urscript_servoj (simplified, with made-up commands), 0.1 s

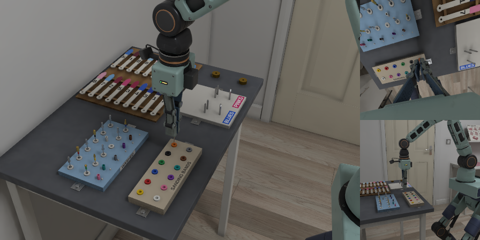R joints 13 23 -4 107 2 50 -8, 475 -129 75, 0 -1 -100, -16 -99 1, 4. Torso joints 236. Base. Camera 272 603 686, 19 -77 -61, -96 -26 2
servoj([0.2238, 0.3938, -0.0676, 1.8655, 0.0267, 0.8765, -0.1379])
rq_move(248)
set_torso([0.236])
set_base([0.000, 0.000, 0.0000])

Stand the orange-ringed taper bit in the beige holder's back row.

servoj([0.2239, 0.3957, -0.0674, 1.8659, 0.0269, 0.8745, -0.1377])
rq_move(255)
